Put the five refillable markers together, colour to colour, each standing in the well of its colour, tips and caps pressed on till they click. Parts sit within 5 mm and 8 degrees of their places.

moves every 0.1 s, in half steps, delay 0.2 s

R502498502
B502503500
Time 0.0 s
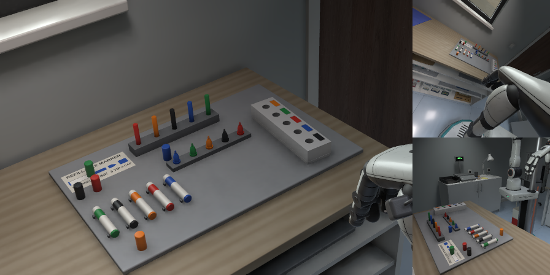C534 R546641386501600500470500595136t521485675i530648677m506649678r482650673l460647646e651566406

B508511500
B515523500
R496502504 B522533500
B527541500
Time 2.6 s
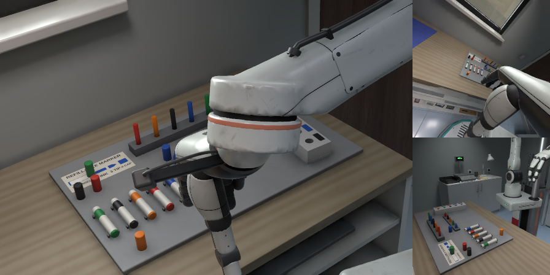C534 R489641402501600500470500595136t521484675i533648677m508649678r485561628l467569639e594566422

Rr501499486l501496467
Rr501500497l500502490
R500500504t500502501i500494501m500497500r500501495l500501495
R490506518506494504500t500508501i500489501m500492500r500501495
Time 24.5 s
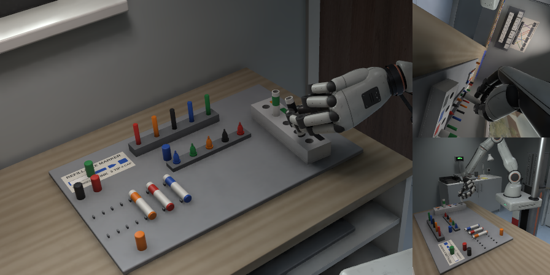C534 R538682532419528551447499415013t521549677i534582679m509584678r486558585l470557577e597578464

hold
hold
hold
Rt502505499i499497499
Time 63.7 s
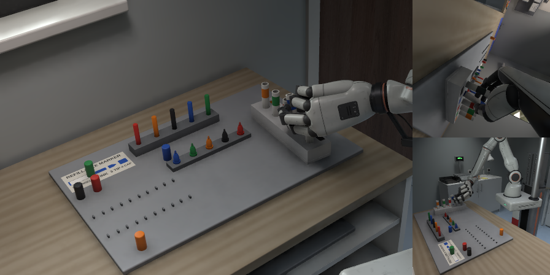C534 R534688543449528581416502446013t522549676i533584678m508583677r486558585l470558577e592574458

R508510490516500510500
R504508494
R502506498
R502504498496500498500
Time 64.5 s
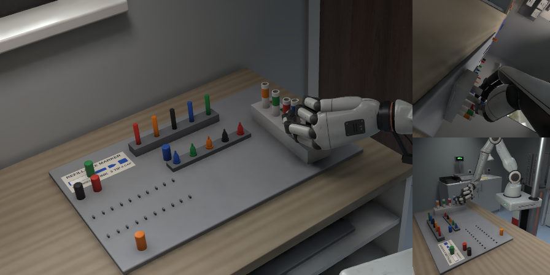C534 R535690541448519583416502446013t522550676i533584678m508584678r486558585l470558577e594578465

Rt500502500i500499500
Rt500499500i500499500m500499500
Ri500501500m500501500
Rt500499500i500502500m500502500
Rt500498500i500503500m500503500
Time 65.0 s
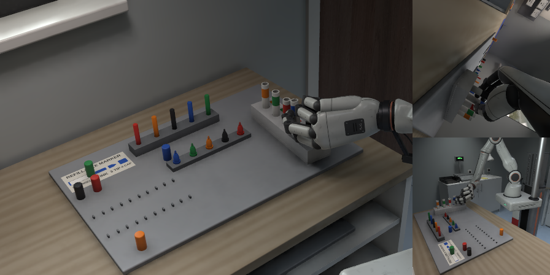C534 R535690541448519583416502446015t521548677i534584678m508584678r486558585l470558577e594578464

Rt500497500i500503500m500503500
Ri500503500r500499503l500499502
Rr500498504l501498504
Rr500499506l501498504
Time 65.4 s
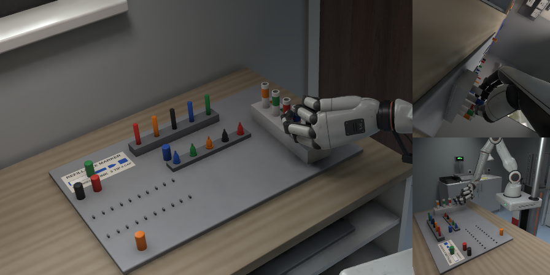C534 R535690541448519583416502446021t521546677i534588678m508588678r486558586l469557578e594578464

Rr500501504l501499503
R508490488i500499500r500500503l500500503
R520472468498502500500r500500503
R521452464492504498500l500500502
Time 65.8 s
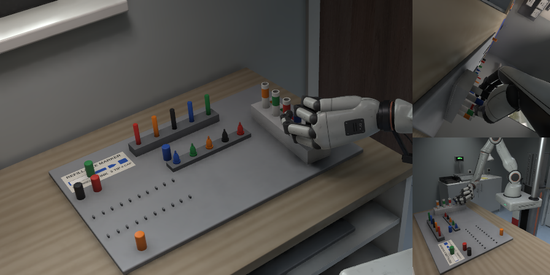C534 R535690541448519583416502446022t521545677i534589678m508588678r486557591l470555582e594577463

R510440474486504496500
R484442492478506494500
R450456505472508492500
R424470509470508492500m501500500
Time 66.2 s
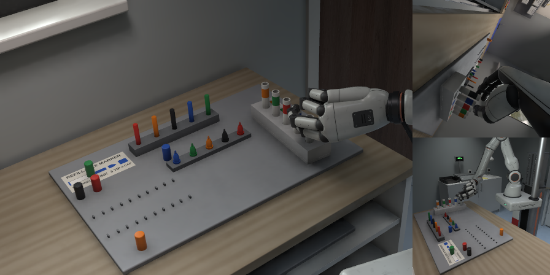C534 R538680535450526583414500449021t521545677i534588678m508588678r486557594l469555585e593569444

R410484511468510490500
R406492513466510491500
R404496513464510493500
R408498513466508495500
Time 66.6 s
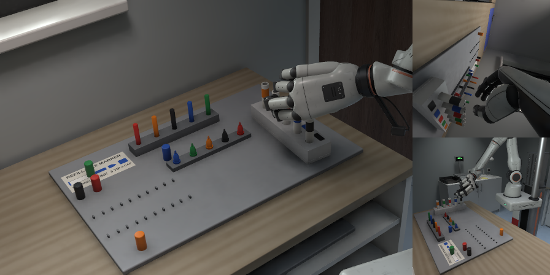C534 R522677538459549577410495456021t521545677i534588678m509588678r486557594l469555585e588567435

R414498513468508494500
R422498511472506494500
R430498511474506494500
R434500511476506496500
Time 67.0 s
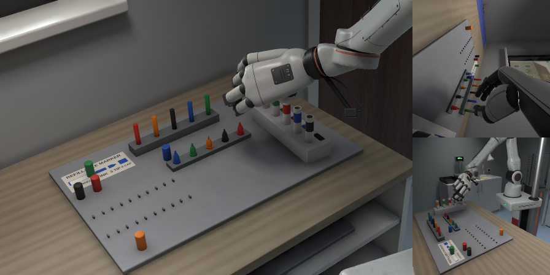C534 R503678541469569565407490465021t521545677i534588678m509588678r486557594l469555585e583568440

R440500511478506496500
R444500509480506496500
R446500509480506496500
R448502509480504498500
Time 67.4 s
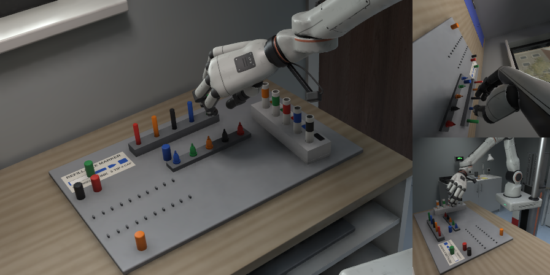C534 R489679543475582552405489472021t521545677i534588678m509588678r486557594l469555585e576571447

R448500509482504498500
R448500509482506496500
R448498509482506496500
R446498511480506496500
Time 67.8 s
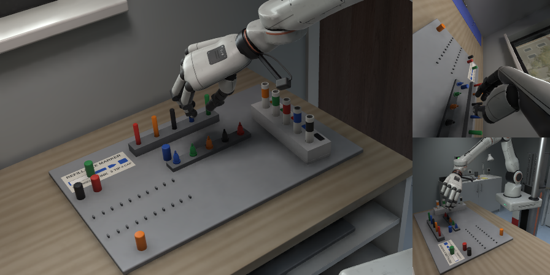C534 R476680544481590539403489479021t521545677i534588678m509588678r486557594l469555585e569575454

R446498511480506498500
R446500509480506498500
R444500511480506496500
R442500511480506496500
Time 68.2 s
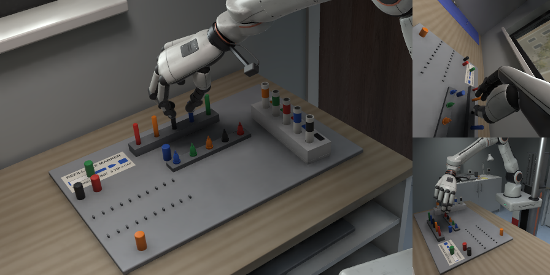C534 R466681546485595526402489484021t521545677i534588678m509588678r486557594l469555585e561582462

R440502511478508496500
R442502511478508496500
R440504513478508496500
R444508511482506498500
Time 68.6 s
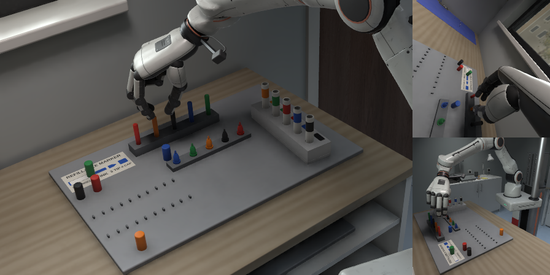C534 R453682548491599510401492491021t521545677i534588678m509588678r486557594l469555585e551594472

R452514509488504500500
R468512504496502500500
R486504500
hold
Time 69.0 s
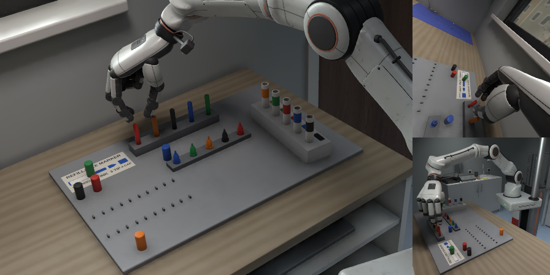C534 R442685550494600498400494495021t521545677i534588678m509588678r486557594l469555585e543608478

hold
hold
R502498500
R502500500
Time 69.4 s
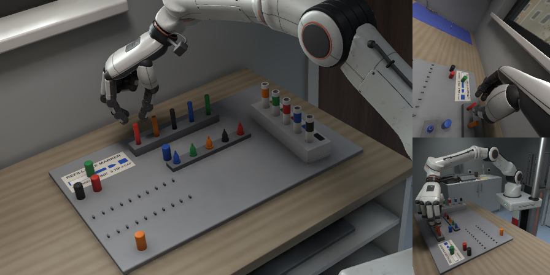C534 R441685550494600499400494495021t521545677i534588678m509588678r486557594l469555585e543608478

R504508498500500502500
R504518496
R504522498
R502522498t500503500i500496500m500497500
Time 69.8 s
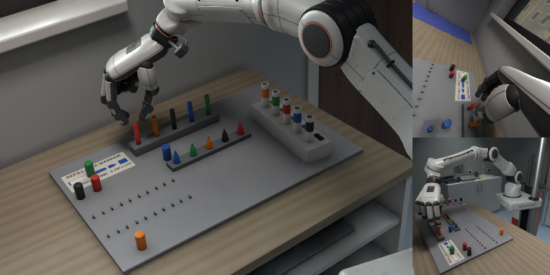C534 R441687550493600499400493495021t521545677i534588678m509588678r486557594l469555585e543608478

R502516498t500505500i500494500m500495500
R502510498t500505500i500493500m500495500
Rt500505500i500493500m500494500
R504500498t500505500i500493500m500494500
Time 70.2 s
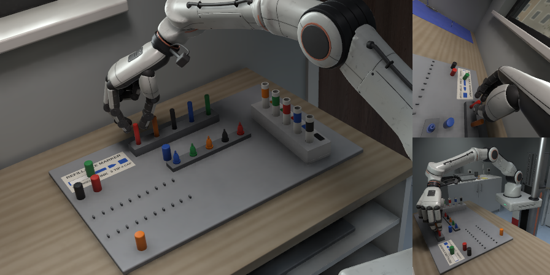C534 R441691550493600499400493496010t522550677i534581679m509583678r486557594l469555585e543609479

Rt500505500i500493499m500494500
Rt500502500m500494500
R502498500t500503499i499498499m499499499r500500499l501500499
Rr500500497l501501498
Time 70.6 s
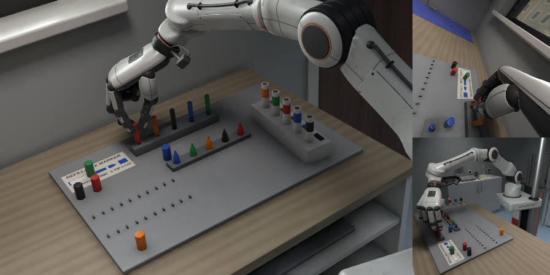C534 R441691550493600499400493496002t522552677i534575678m509577679r486557594l470555585e543608479

R502494498r500500496l500501497
R504464498m500499499r500501497
R506432500
R524412502500504498500
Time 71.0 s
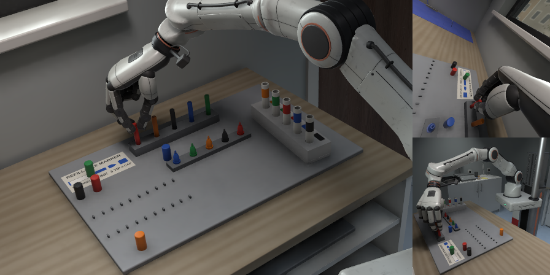C534 R441687550493600499400493495002t521553677i533576678m509578678r486558590l469556582e543608478

R546416501498504496500r500500499l501500499
R572432503498506494500
R594452507500506492500
R604470506500506492500
